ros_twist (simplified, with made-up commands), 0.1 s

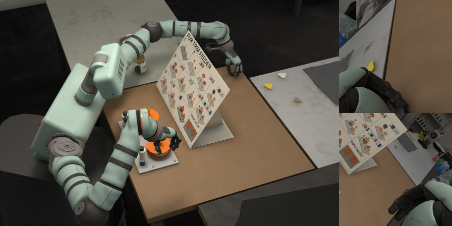R 496 -175 238, 0 1 -100, 72 70 0, 32, tips 13 17 105, 18 61 105, 3 61 105. L 636 538 12, 0 0 -100, -90 43 0, 9, tips 12 -26 104, 18 -47 106, 3 -48 105. Base. Camera 749 -1259 1428, -16 71 -68, 98 22 0

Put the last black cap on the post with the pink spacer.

right_twist: {linear: {x: 0.000, y: 0.000, z: 0.000}, angular: {x: 0.00, y: 0.00, z: 0.00}}
right_gripper: {position: 0.032}
right_thumb: {thumb_x: 0.000, thumb_y: 0.000, thumb_z: 0.000}
right_index: {index_x: 0.000, index_y: 0.000, index_z: 0.000}
right_middle: {middle_x: 0.000, middle_y: 0.000, middle_z: 0.000}
left_twist: {linear: {x: 0.001, y: -0.001, z: 0.019}, angular: {x: 0.00, y: 0.00, z: 0.00}}
left_gripper: {position: 0.000}
left_thumb: {thumb_x: 0.000, thumb_y: 0.000, thumb_z: 0.000}
left_index: {index_x: 0.000, index_y: 0.000, index_z: 0.000}
left_middle: {middle_x: -0.001, middle_y: 0.013, middle_z: -0.008}
cmd_vel: {linear: {x: 0.000, y: 0.000}, angular: {z: 0.00}}
